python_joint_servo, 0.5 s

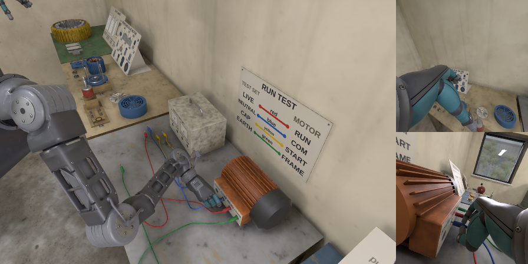R joints -27 29 12 100 -25 -103 135, 217 -633 36, 1 -51 -86, -69 -63 37, 0, tips 17 36 105, 18 58 107, 7 45 63, -10 43 56. L joints 53 46 -5 104 67 -90 33, 573 318 560, 20 -47 -86, -98 -2 -22, 96, tips 15 12 123, 21 -106 124, 4 -106 125, -13 -107 122. Torso joints 449. Base. Camera -310 -702 840, 73 20 -65, 26 -96 0
right.servo_j([-0.464, 0.512, 0.204, 1.747, -0.442, -1.803, 2.364])
right.gripper.move(0.000)
right.move_thumb(0.017, 0.036, 0.105)
right.move_index(0.018, 0.058, 0.107)
right.move_middle(0.007, 0.045, 0.063)
right.move_ring(-0.010, 0.043, 0.056)
left.servo_j([0.923, 0.812, -0.085, 1.817, 1.177, -1.577, 0.582])
left.gripper.move(0.096)
left.move_thumb(0.015, 0.012, 0.123)
left.move_index(0.021, -0.106, 0.124)
left.move_middle(0.004, -0.106, 0.125)
left.move_ring(-0.013, -0.107, 0.122)
torso.move(0.449)
base.move(0.000, 0.000, 0.000)

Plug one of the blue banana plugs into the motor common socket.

right.servo_j([-0.423, 0.527, 0.204, 1.713, -0.439, -1.792, 2.348])
right.move_thumb(0.021, 0.057, 0.093)
right.move_index(0.022, 0.039, 0.094)
right.move_ring(-0.010, 0.042, 0.056)
left.servo_j([0.928, 0.808, -0.089, 1.814, 1.173, -1.574, 0.582])
